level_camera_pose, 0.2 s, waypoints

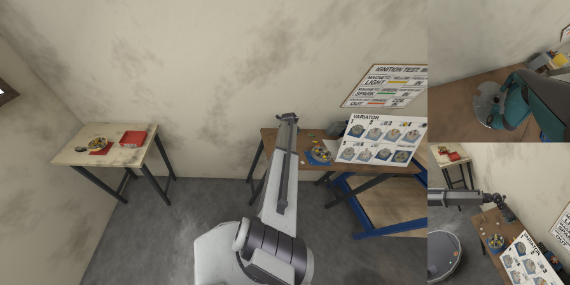R 541 750 730, 0 100 0, 90 0 44, 16, tips 17 23 104, 17 72 105, 6 37 87, -9 31 78, -18 32 70. Base. Camera 760, 0 75 66, 100 0 0
R635687433500600500590500544016t500500500i500500500m500500500r500500500l500500500 B500500500

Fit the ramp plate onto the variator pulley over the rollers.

R635691432500600500590500544016l500500501 B500501500
